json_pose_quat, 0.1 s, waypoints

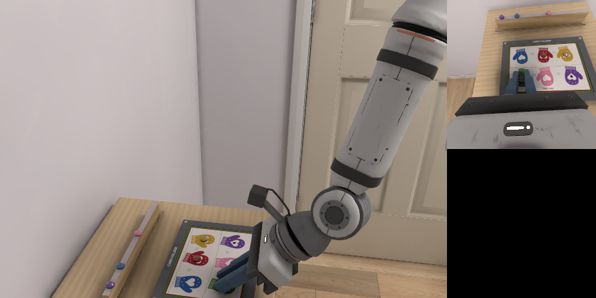R 675 266 28, 73 -12 -68, -16 -99 0, 12. Camera 683 790 548, -1 -88 -48, -100 2 -1
{"arm": {"position": [0.675, 0.266, 0.028], "rotation": [0.033, 0.913, -0.076, 0.401], "gripper": 0.012}}

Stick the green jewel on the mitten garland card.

{"arm": {"position": [0.675, 0.266, 0.026], "rotation": [0.033, 0.914, -0.076, 0.397], "gripper": 0.024}}
